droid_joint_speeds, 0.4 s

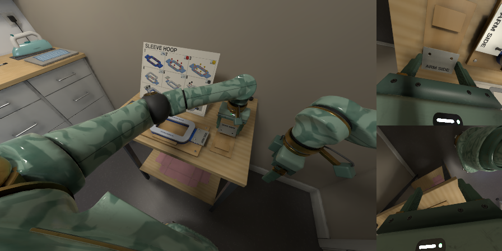R joints 108 40 -104 120 -117 95 -23, 417 -146 90, 0 0 -100, -96 28 0, 88. L joints 81 4 -72 63 106 -118 -85, 566 13 39, 1 0 -100, 1 100 0, 79. Torso joints 289. Base. Head 23 48. Camera 158 31 472, 61 26 -75, 40 -92 0

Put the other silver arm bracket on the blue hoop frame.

[0.00, 0.00, 0.00, 0.00, 0.00, 0.00, 0.00, 0.20, 0.16, 0.58, -0.09, 0.68, 0.42, -0.15, 0.99, 0.36, 0.000, 0.000, 0.000, 0.000, 0.00, 0.00]
